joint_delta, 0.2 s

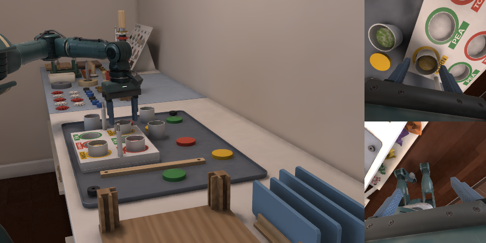R joints 121 50 -74 125 132 -108 85, 269 -175 296, -1 0 -100, 0 -100 0, 110. L joints 82 96 -82 116 90 -89 -25, 327 457 76, 0 0 -100, -70 -71 0, 66. Torso joints 257. Base. Camera 860 -734 448, -26 92 -29, 96 27 -2

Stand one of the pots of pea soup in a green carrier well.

L510464525444507464525500 B500500500
